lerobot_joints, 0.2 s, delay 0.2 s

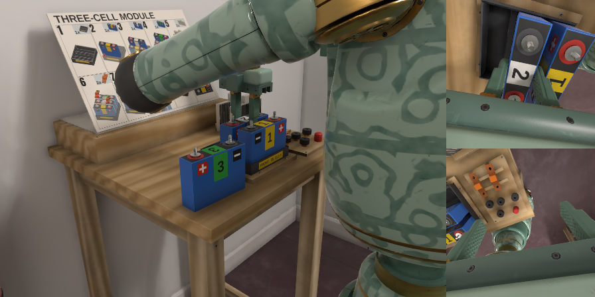R joints 129 59 -112 129 -106 102 -136, 370 -245 218, 1 0 -100, -17 -98 0, 110. L joints 72 13 -74 109 119 -135 -131, 381 6 94, 1 0 -100, -100 0 -1, 36. Torso joints 337. Base. Camera -107 615 336, 63 -69 -36, -74 -67 -2
{"right_j1.pos": 129.2, "right_j2.pos": 58.9, "right_j3.pos": -112.4, "right_j4.pos": 128.9, "right_j5.pos": -105.9, "right_j6.pos": 102.0, "right_j7.pos": -135.7, "right_grip.pos": 100, "left_j1.pos": 71.8, "left_j2.pos": 13.2, "left_j3.pos": -74.2, "left_j4.pos": 109.0, "left_j5.pos": 118.7, "left_j6.pos": -134.9, "left_j7.pos": -130.5, "left_grip.pos": 33, "t1.pos": 337.4, "forward.pos": 0.0, "left.pos": 0.0, "turn_left.pos": 0.0}

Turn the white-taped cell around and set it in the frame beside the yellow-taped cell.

{"right_j1.pos": 129.2, "right_j2.pos": 59.0, "right_j3.pos": -112.4, "right_j4.pos": 128.9, "right_j5.pos": -106.0, "right_j6.pos": 101.9, "right_j7.pos": -135.7, "right_grip.pos": 100, "left_j1.pos": 71.8, "left_j2.pos": 13.2, "left_j3.pos": -74.4, "left_j4.pos": 109.3, "left_j5.pos": 118.2, "left_j6.pos": -134.9, "left_j7.pos": -130.3, "left_grip.pos": 46, "t1.pos": 337.6, "forward.pos": 0.0, "left.pos": 0.0, "turn_left.pos": 0.0}
